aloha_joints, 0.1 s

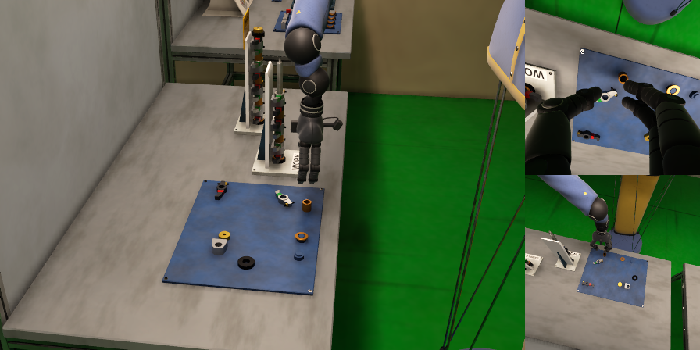R joints 81 44 -122 115 -56 -25 63, 569 -252 108, 5 -2 -100, -6 100 -2, 35, tips 0 -29 176, 15 28 178, -15 28 178. Torso joints 900. Base. Camera 667 1321 1022, 1 -86 -51, -100 -1 0
[1.420, 0.771, -2.136, 2.014, -0.985, -0.429, 1.100, 0.23, 0.000, -0.029, 0.176, 0.015, 0.028, 0.178, -0.015, 0.028, 0.178, 0.900, 0.000, 0.000, 0.000]

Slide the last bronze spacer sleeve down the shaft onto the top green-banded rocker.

[1.389, 0.725, -2.138, 1.972, -0.966, -0.393, 1.089, 0.23, 0.000, -0.029, 0.177, 0.015, 0.028, 0.179, -0.015, 0.028, 0.178, 0.899, 0.000, 0.000, -0.001]
